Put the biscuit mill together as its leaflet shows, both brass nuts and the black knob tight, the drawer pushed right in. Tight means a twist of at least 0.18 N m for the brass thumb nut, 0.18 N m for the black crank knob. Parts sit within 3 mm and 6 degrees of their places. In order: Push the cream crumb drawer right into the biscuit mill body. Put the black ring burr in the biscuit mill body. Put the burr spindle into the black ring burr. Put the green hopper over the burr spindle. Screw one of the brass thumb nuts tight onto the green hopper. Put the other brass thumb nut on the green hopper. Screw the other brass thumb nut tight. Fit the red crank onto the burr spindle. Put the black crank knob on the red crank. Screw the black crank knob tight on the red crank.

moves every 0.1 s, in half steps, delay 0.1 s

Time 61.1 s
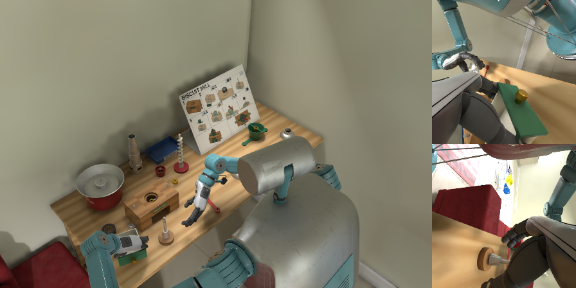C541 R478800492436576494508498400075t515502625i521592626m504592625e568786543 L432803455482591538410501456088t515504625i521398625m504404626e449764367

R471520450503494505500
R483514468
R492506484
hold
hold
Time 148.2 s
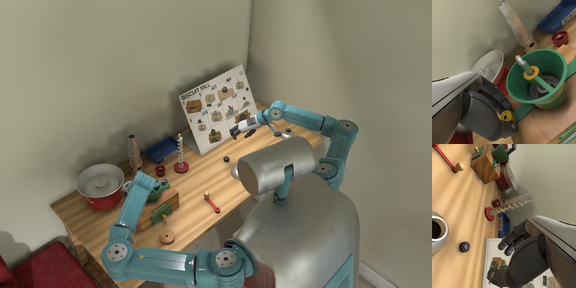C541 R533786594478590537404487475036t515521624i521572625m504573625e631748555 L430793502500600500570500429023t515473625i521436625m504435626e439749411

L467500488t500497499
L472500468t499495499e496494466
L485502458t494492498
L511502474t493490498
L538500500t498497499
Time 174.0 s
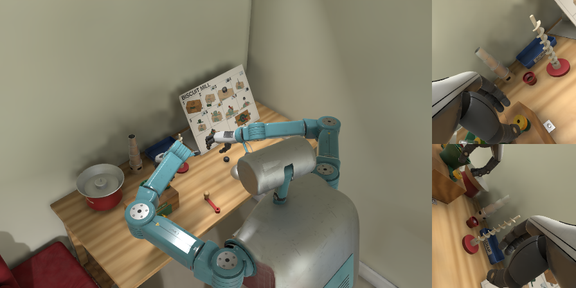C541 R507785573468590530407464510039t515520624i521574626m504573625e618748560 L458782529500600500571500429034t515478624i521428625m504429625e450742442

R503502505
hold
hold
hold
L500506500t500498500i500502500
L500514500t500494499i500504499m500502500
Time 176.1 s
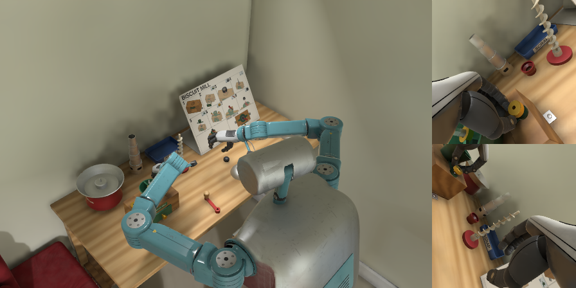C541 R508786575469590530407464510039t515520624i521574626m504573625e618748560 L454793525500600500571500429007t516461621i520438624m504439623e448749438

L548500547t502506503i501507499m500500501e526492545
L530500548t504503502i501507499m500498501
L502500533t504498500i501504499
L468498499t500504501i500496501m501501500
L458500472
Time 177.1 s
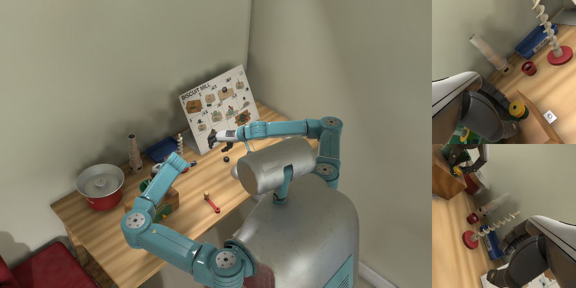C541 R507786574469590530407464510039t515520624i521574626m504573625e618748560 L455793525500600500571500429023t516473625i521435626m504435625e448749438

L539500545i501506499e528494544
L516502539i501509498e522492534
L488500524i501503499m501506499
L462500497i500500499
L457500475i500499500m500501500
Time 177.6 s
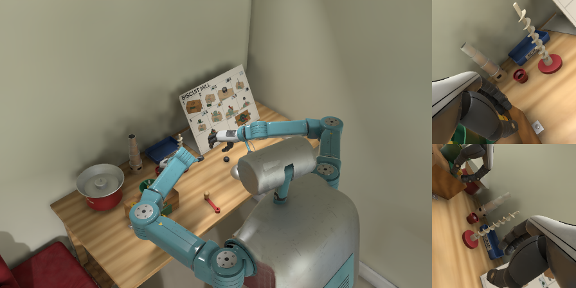C541 R508786575469590530407464510039t515520624i521574626m504573625e618748560 L460793532500600499571500429021t515471625i521437625m504435625e453748446

L469500458
L483502455t493496499
L511502474t493493498m500499500
L539502502t498497499
L544500529t500499500
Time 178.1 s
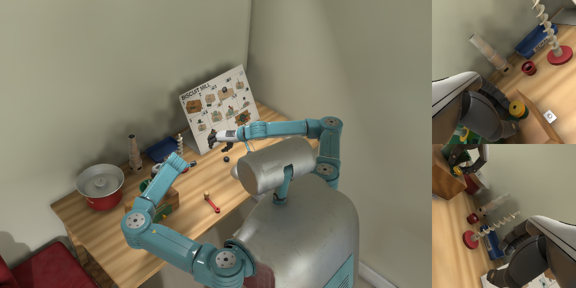C541 R508786574469590530407464510039t515520624i521574626m504573625e618748560 L455793525500600500571500429022t515472624i521435625m504436625e448749438

L541502544t501501500
L516500539i500508499e522494534
L488500524i500503500m500506498e509494513
L462500497i499500500m500503499e491496487
L456502473i500499500m500501500
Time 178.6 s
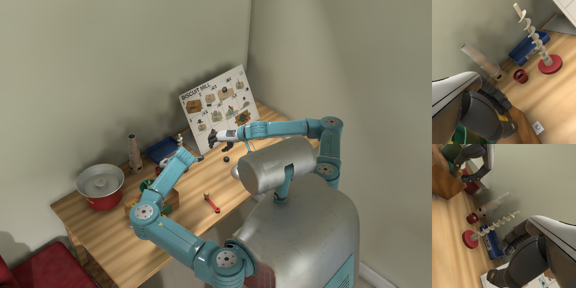C541 R508786575469590530407464510039t515520624i521574626m504573625e618748560 L460792533500600500571500429021t515471624i521436625m504434625e453748445

L469500458t498499500
L483502455t493495499
L512502476t494492499
L539500502t499497500
L544500529t501500500
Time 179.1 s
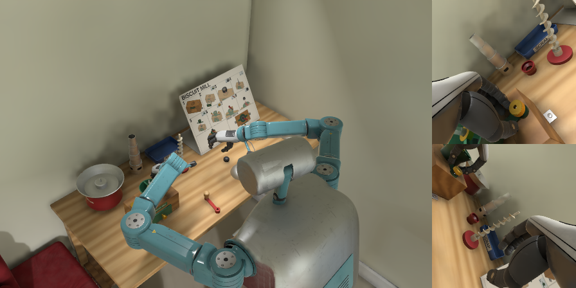C541 R508786574469590530407464510039t515520624i521574626m504573625e618748560 L455793525500600500571500429022t514471624i521435625m504435625e448748438

L541500544i500506499
L517502541i500509498
L489500526i500503499m501506498
L463500499i500500501e491494487
L456500473i500499501m500501500e477494465
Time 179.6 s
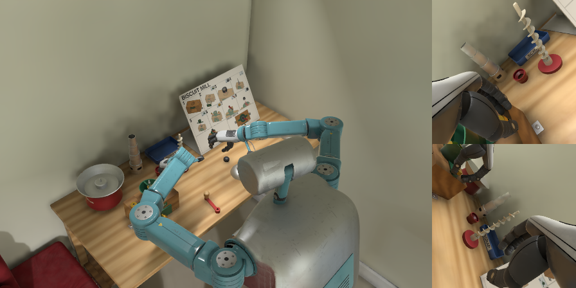C541 R508786575469590530407464510039t515520624i521574626m504573625e618748560 L460793533500600499571500429021t515471624i521437625m504435625e453749446

L469500458
L485502454t493496499m500499500
L512502476t493493499
L537500501t498497500
L538500525t500499500
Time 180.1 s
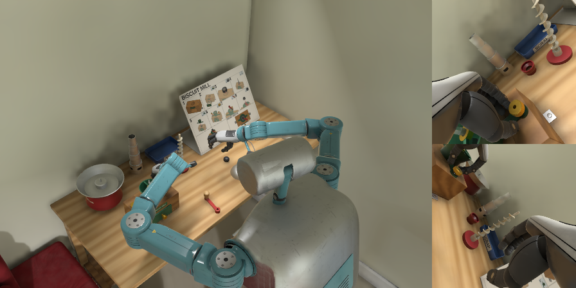C541 R508786574469590530407464510039t515520624i521574626m504573625e618748560 L455793525500600500571500430023t514471624i521433626m504435625e448748439

L528502535
L507502521i500509498m500501500
L491500500
L487500493i500500499m500504499
Li500499500m500504499
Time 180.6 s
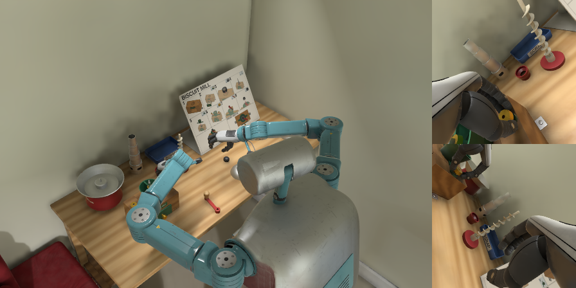C541 R508786575469590530407464510039t515520624i521574626m504573625e618748560 L458793529500600500570500429021t515471624i521436625m504434625e450749442

Li500499500m500502500
hold
hold
L501500511
L501500520
L487500509
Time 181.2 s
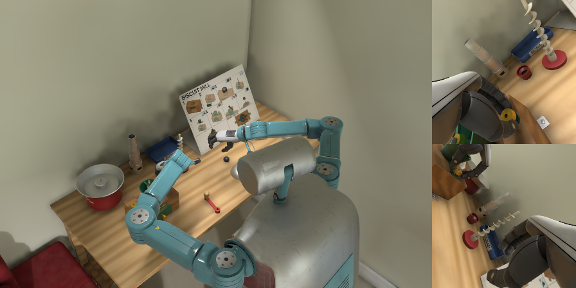C541 R508786574469590530407464510039t515520624i521574626m504573625e618748560 L458793529500600500571500429022t515473625i521435625m504436625e450749442

L469500489m500499500
L472500468t500494499e479496464
L486500460t496491499e478496462
L516500478t497491499e492498484
L539500502t499498500e507500512
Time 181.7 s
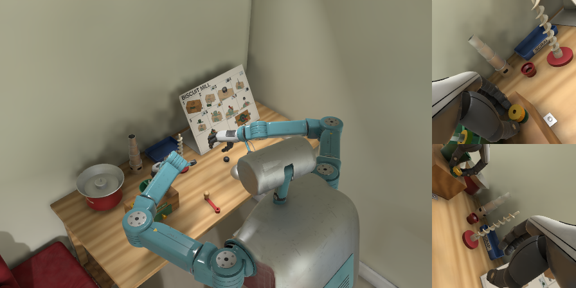C541 R508786574469590530407464510039t515520624i521574626m504573625e618748560 L454793526500600500571500429022t515472625i521435625m504435625e448748438

L544500529t500501500e520498534
L539502545t501502500i500507499
L517500541i500509499
L488500524i500503500m501506498
L462500497i501500500
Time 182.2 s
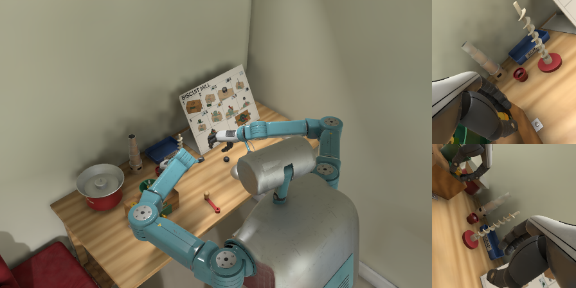C541 R508786575469590530407464510039t515520624i521574626m504573625e618748560 L461793532500600500571500429021t515471624i521436625m504433626e452748445

L456502473i500499500m500501500
L469502458i500499500
L483502455t493497499
L511502474t492493499
L539500502t498497500e506494511
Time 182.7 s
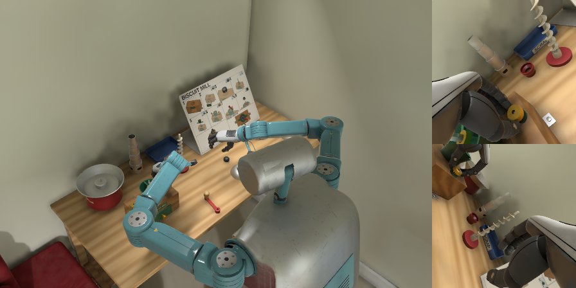C541 R508786574469590530407464510039t515520624i521574626m504573625e618748560 L454793526500600500571500429023t517473625i521436625m504436625e448749438

L544498529t500499500
L539500545
L517502541t501501500i500509498
L489502526i500503499
L462500497i500501500
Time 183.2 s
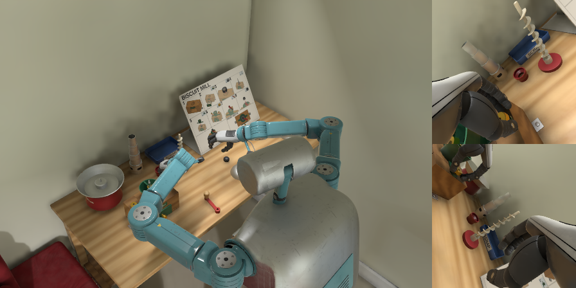C541 R508786575469590530407464510039t515520624i521574626m504573625e618748560 L461793532500600500571500429022t515471624i521435625m504433626e452748445

L456500473i500499501
L469500458
L485502454t493496499i500499500
L512502476t493493499e490496481
L539500502t498497500
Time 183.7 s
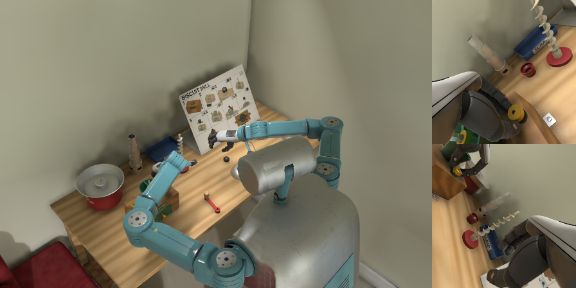C541 R508786574469590530407464510039t515520624i521574626m504573625e618748560 L454793526500600500571500429023t516473625i521435626m504435625e448749438

L544498529t500499500
L539500545i500506499
L517500541i500509498
L489500526i500503499m501506498
L462500497
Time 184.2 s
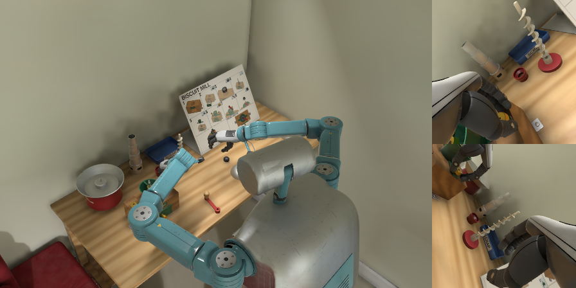C541 R508786575469590530407464510039t515520624i521574626m504573625e618748560 L461793532500600500570500429021t515471625i521436625m504434626e453748446

L456502473i500499501m500500499
L469502458m500499500e471498454
L482502453
L511502474t492493499
L539500502t498498499
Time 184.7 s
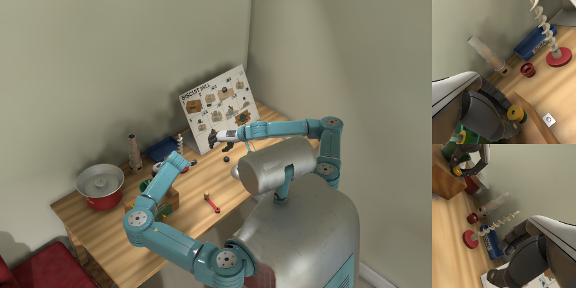C541 R508786574469590530407464510039t515520624i521574626m504573625e618748560 L454793525500600500571500429022t516472625i521435626m504435625e448749438

L544498529
L539500545t501501500i501506498
L517502541i500509498
L489502526i500503499m501506499
L462500497i500500501
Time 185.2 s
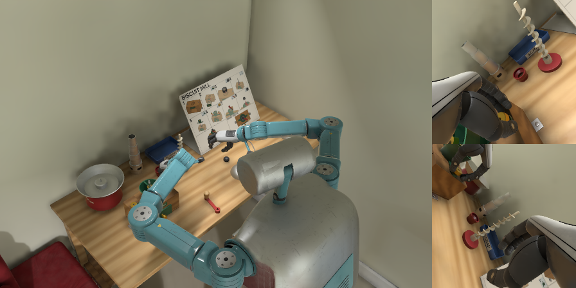C541 R508786575469590530407464510039t515520624i521574626m504573625e618748560 L461793532500600500571500429022t514471624i521435625m504433626e452749445

L456500473i500499500m500501500e477496465
L469500458i500499500
L483502455t493495499
L512502476t494492498
L539500502t499497499
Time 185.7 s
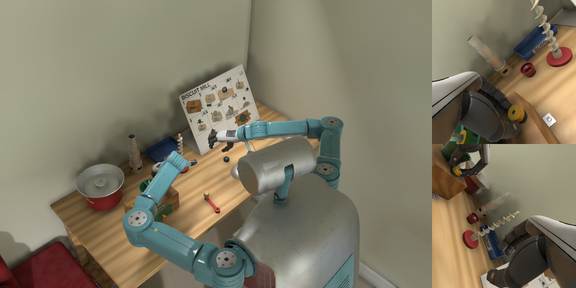C541 R508786574469590530407464510039t515520624i521574626m504573625e618748560 L454793526500600500571500429023t516473625i521435625m504436625e448748438

L544498529t501500500
L539500545i501506499
L517500541i500509498
L489500526i500503499m501506498
L462500497
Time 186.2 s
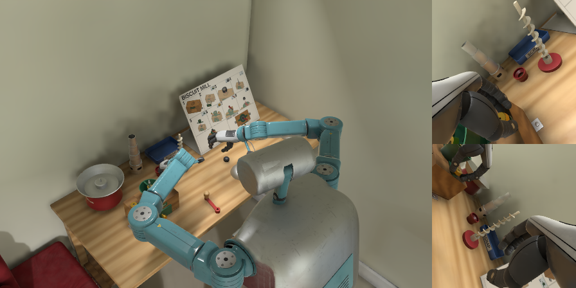C541 R508786575469590530407464510039t515520624i521574626m504573625e618748560 L461793532500600500571500429022t515471624i521435625m504433626e452749445

L456502473i500499501m500501500e477496465
L469500458m500499500
L483502455t493496499
L508502477t492493499
L531500508t498497499
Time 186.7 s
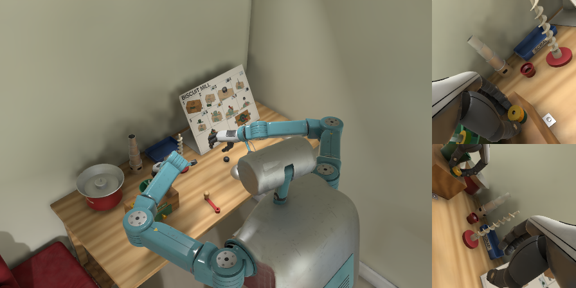C541 R508786574469590530407464510039t515520624i521574626m504573625e618748560 L454793526500600500571500429023t516474625i521435626m504435625e448748438

L525498521t500499500
L510500519i500504499
L501500511t501501500i500505498
Li500504498m500501500
Li500503499
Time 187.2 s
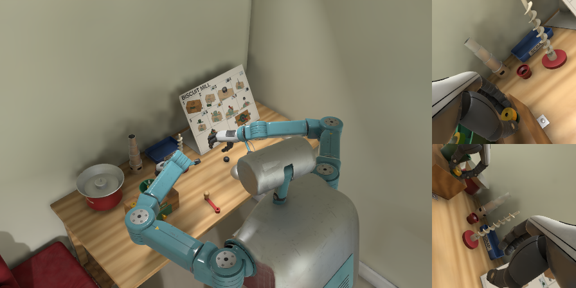C541 R508786574469590530407464510039t515520624i521574626m504573625e618748560 L457793529500600500571500429022t514472624i521434626m504435625e450749442

hold
Lt501499500
L501500506
L504500516t501498500
L496500514i500500501
L474500498i500499501
L468500478i500498500
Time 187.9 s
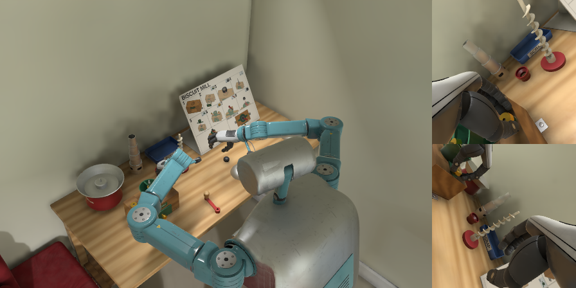C541 R508786575469590530407464510039t515520624i521574626m504573625e618748560 L458793531500600500570500429022t516473625i521437625m504435625e451749444

L476500463t497494499i500499500
L497502465t493491499e484496470
L527500488
L542498516t499499500
L545500538t500502500
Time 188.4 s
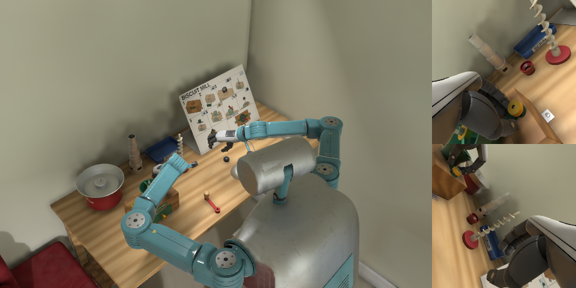C541 R508785574469590530407464510039t515520624i521574626m504573625e618748560 L456793525500600500571500430021t515469624i521432626m504435625e448748438

L530502543i501509498
L518500529i500507498
Li500502500m500505499
Li500499500
Lm500501500
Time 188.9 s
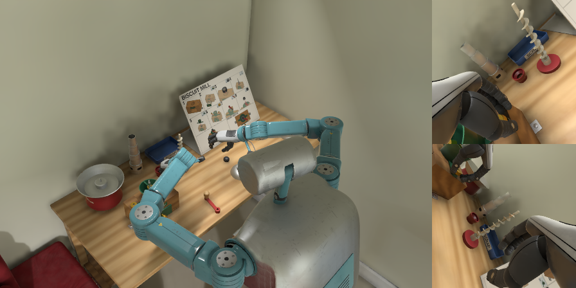C541 R508786575469590530407464510039t515520624i521574626m504573625e618748560 L461793532500600500570500429020t515471624i521437625m504435626e453749445

Li500499500
L492500497
L464500487
L448502475m500501499
L465502464
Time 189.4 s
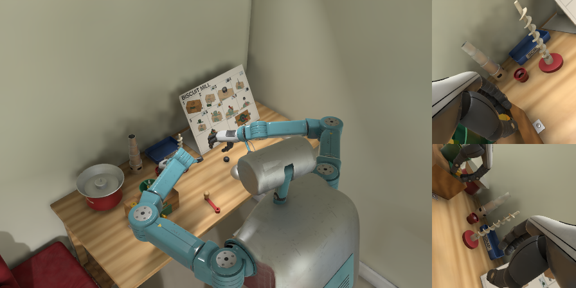C541 R508786575469590530407464510039t515520624i521574626m504573625e618748560 L458793531500600500570500429021t515471625i521435625m504435626e451749444

L488500464m500499500
L521500484t498495499
L539498506t500498499
L537500528t500499500
L526500536t500501500i501507499
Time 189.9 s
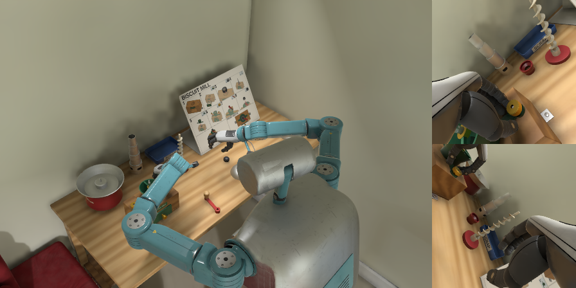C541 R508786574469590530407464510039t515520624i521574626m504573625e618748560 L456793525499600500571500430024t515471624i521429626m504435625e448750439

L503500519i500509498
L488500499502496499500t500505500i500500499m501499499
L487500493502474499500i500496500e504492507
L494500497500456500500i500495500
L499498498498450501500m500499500
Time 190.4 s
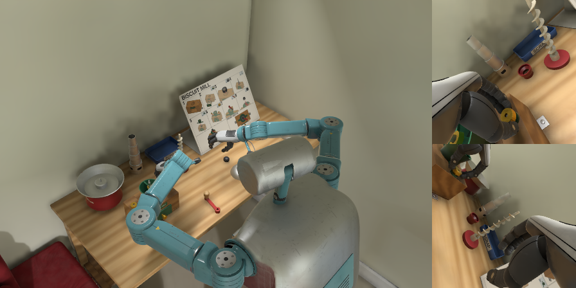C541 R508786574469590530407464510039t515520624i521574626m504573625e618748560 L457793529500600500576500435027t515474624i521434625m504431625e451749443

L499500498500454500500t500495500i500503500m500504500
L499500498501472502500m499505500
Lt500495500
Lt501500500i500504500m500505500
Lt500501500i500499500m500505500
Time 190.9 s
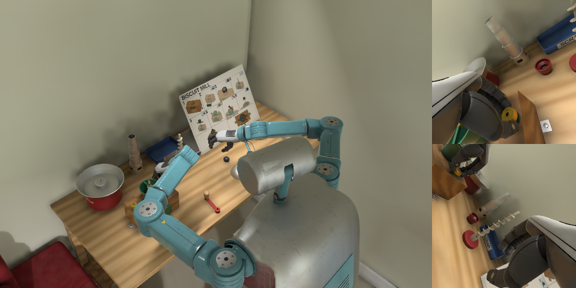C541 R508786575469590530407464510039t515520624i521574626m504573625e618748560 L457793528500600500592500461022t515472624i521434625m504435625e455749449

Lm500505500
Lt500498500i500501500m500501500
Lt501488497i499508498m500503498
Lt501485496i499510498m500504498
Lt501488497i499508498
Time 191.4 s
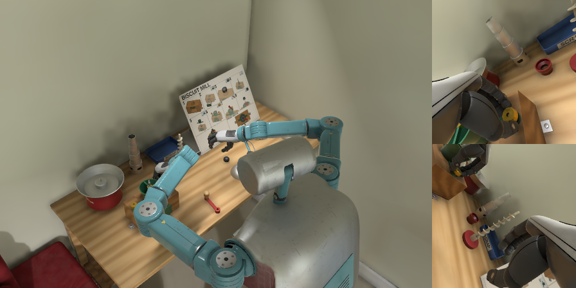C541 R508786575469590530407464510039t515520624i521574626m504573625e618748560 L457793528500600500592501461020t515472624i521435625m504438626e455749449

L500500500500504500500t501486496i500509497m501504498
L500500500500518500500t502484495i500511497m501505498
L500500500499532498500t502483495
L501500502499538498500
L501500502500540500500t500481494i499513496m500505498
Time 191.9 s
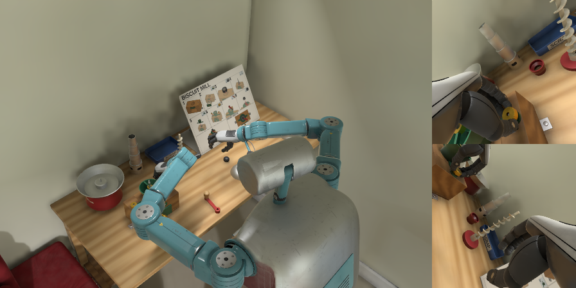C541 R508786574469590530407464510039t515520624i521574626m504573625e618748560 L457793528500600500585500447018t517470624i522436625m504439625e453749446

L501500502500538500500t500479493i499515495m500506498e481496469
L501500502500538500500t499476491i499516494m500506497
L500500500500536500500m501506497
L500500500502534499500
L501500502502534499500t497477491
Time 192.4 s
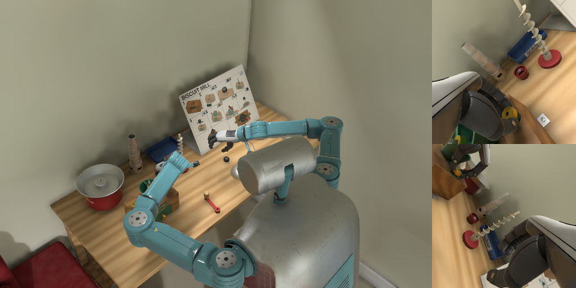C541 R508786574469590530407464510039t515520624i521574626m504573625e618748560 L457793528499600500563500422016t519469624i521436625m504440624e449749440

L501498502500534500500
L501500502500530500500
L501500502499522498500t497485495i499511496m500504498
L501498502499512498500t499496499i500503499m500501500
L501500502500506500500t499501500i500499500m500499500
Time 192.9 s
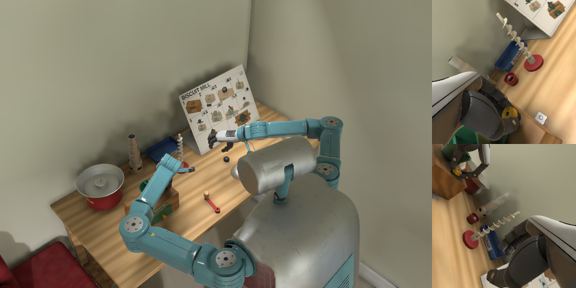C541 R508786574469590530407464510039t515520624i521574626m504573625e618748560 L457793528500600500541500409017t520470624i521436625m503441624e447750435

Lt499501500m500498500
Lt499501500i500498500m500497500
L500500500t499502500i500497500m500497500
Lt498504500i500496500m501493500
Lt496505500m501493500
Lt496503500i500499500
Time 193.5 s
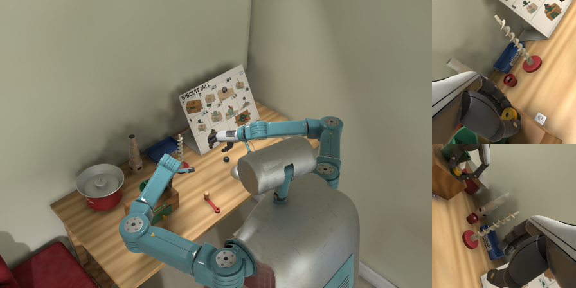C541 R508786575469590530407464510039t515520624i521574626m504573625e618748560 L457793528500600500540500408027t519474624i521431625m504434625e447750435

Lt497501500m500498501
L500500500500492500500
L500500500500470500500
L500500500500448500500e512490527
L500500500500430500500
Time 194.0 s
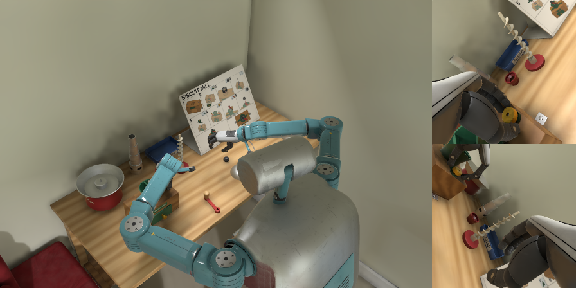C541 R508786574469590530407464510039t515520624i521574626m504573625e618748560 L457793528500600500553500415031t516476624i521431625m504430626e448749438

L500500500500422500500
L500500500500426500500
L500500500498442501500t500496500i500503500m500504500
L500500500498470501500t500495500i500504500m500505500
L500500500501490502500i500504500m500506500
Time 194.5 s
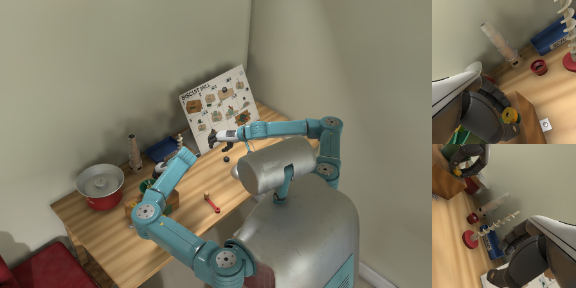C541 R508786575469590530407464510039t515520624i521574626m504573625e618748560 L457793528501600500590500457029t516475624i521431625m504431626e455749448

L500500500t499496500i500505500m500506500
L500500500t499501500i500505500m500506500
Li500499500m500506500
Lt500497499i500502499m500501499
Lt501486497i499508498m500503498
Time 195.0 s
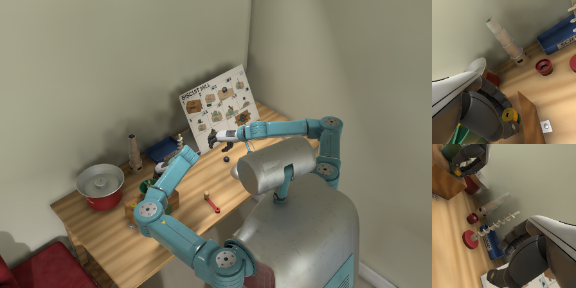C541 R508786575469590530407464510039t515520624i521574626m504573625e618748560 L457793528500600501592500461021t515474624i521435626m504439626e455749449

Lt502479494i499513496m500505497
hold
L500500500500506500500i499513496m501507497
L500500500500518500500t501481494
L500500500500530500500e483492477
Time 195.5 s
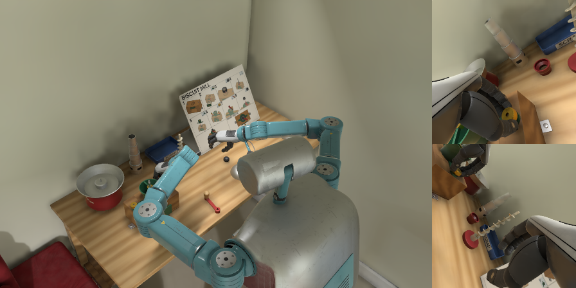C541 R508786575469590530407464510039t515520624i521574626m504573625e618748560 L457793528500600501591500458018t516470624i521437625m504439625e455749449

L500500500500538500500t501480493i500514495
L500500500500540500500t500478493i500515495m500507497
L501500502499538498500t499475491i500517494m500507497
L501500502499538498500i499518493
L501500502500538500500t497474490
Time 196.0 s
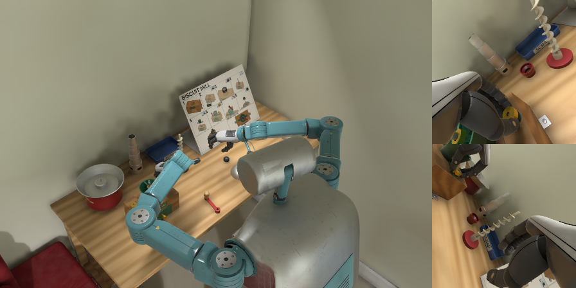C541 R508786574469590530407464510039t515520624i521574626m504573625e618748560 L457793528500600500572500431016t518470624i521436625m504442624e450749442

L504498503500532500500
L504498503500518500500i500519493m501504498
hold
L504498503502502499500
Lt496475491
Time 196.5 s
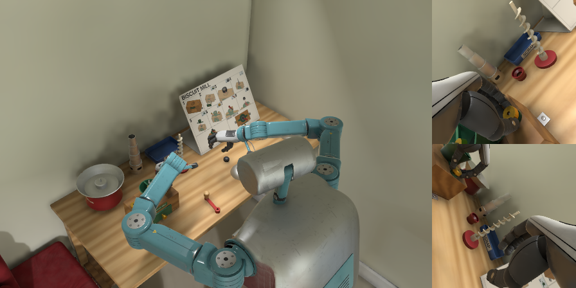C541 R508786574469590530407464510039t515520624i521574626m504573625e618748560 L456793528499600500559500419016t519470624i521436625m504443624e448749438

hold
L505498504500506500500
L505498504500514500500
L505498504500518500500
L505500504500518500500t495475490m500503498
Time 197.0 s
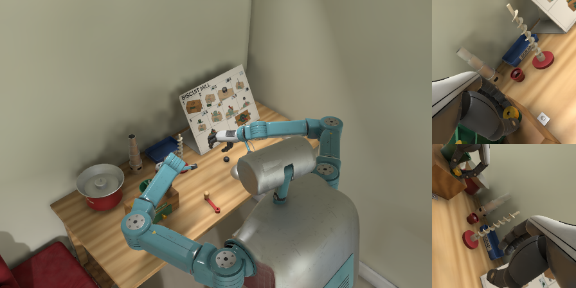C541 R508786574469590530407464510039t515520624i521574626m504573625e618748560 L456793528499600500553500415016t518470624i521436625m504443624e447750437

L505500504501516497500
L504498503501514497500
hold
hold
Lt495476491m501506498
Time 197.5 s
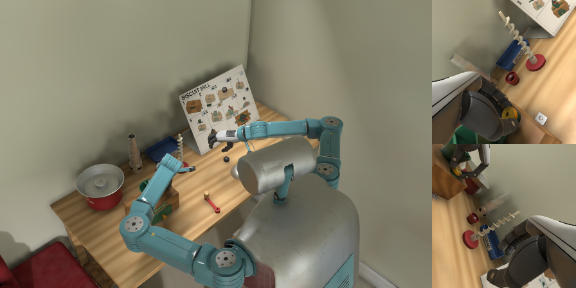C541 R508786575469590530407464510039t515520624i521574626m504573625e618748560 L457793528500600500546500411016t517470624i522437625m503440625e447750436

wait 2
L501500502500506500500
L501500502500510500500
L500500500500510500500
L500500500500510500500
L500500500500510500500
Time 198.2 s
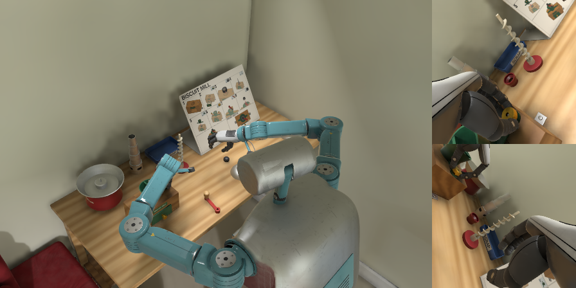C541 R508786575469590530407464510039t515520624i521574626m504573625e618748560 L457793528500600500541500409016t517470624i522437625m504440625e447750435

L500500500500508500500
hold
Lt494476490m501507497
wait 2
L500500500500504500500
L500500500500506500500
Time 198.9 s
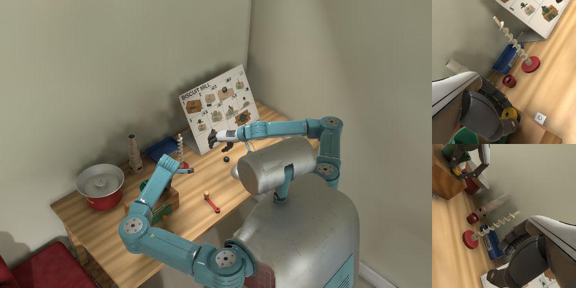C541 R508786575469590530407464510039t515520624i521574626m504573625e618748560 L457793528500600501537501407016t517470624i521437625m504440625e446751435

L500500500500506500500
hold
L500500500498504501500
hold
Lt493476491
